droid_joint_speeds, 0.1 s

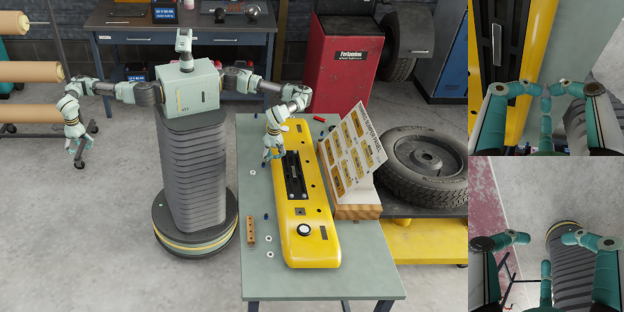R joints 99 137 -86 128 -135 128 -2, 59 -560 128, 0 0 -100, -61 79 0, 54, tips 0 -35 136, 30 17 136, -30 17 136. L joints 85 52 -77 112 -132 123 -47, 451 263 138, 0 0 -100, 44 -90 0, 12, tips 0 15 132, 13 -7 132, -11 -7 132. Torso joints 323. Base. Camera 1725 -451 1382, -70 29 -65, 37 93 2

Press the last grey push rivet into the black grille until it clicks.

[0.00, 0.00, -0.01, -0.01, 0.00, 0.00, 0.00, 0.62, 0.000, 0.000, 0.000, 0.000, 0.000, 0.000, 0.000, 0.000, 0.000, 0.00, -0.01, 0.00, 0.00, 0.00, 0.00, 0.00, 1.00, 0.000, 0.000, 0.000, 0.000, 0.000, 0.000, 0.000, 0.000, 0.000, 0.000, -0.165, 0.061, -0.02]
